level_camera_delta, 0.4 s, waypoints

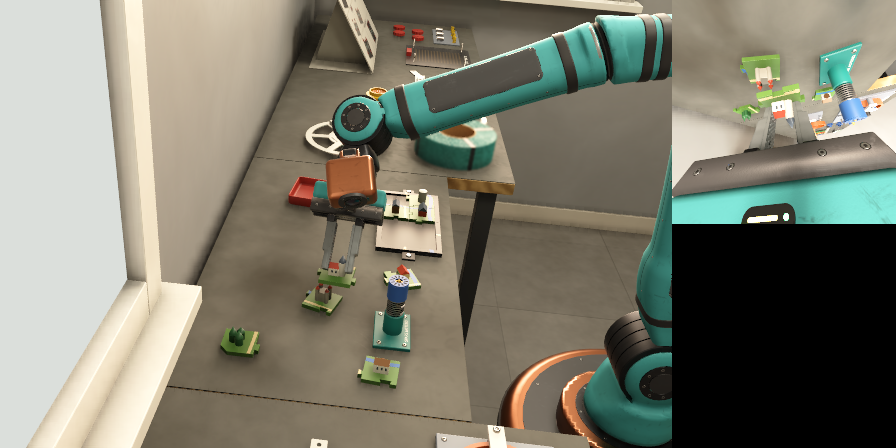R 46 606 897, -13 75 -65, 98 -1 -20, 25. Camera 685, 4 51 86, 100 -7 0

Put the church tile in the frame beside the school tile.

R550493610502575500475
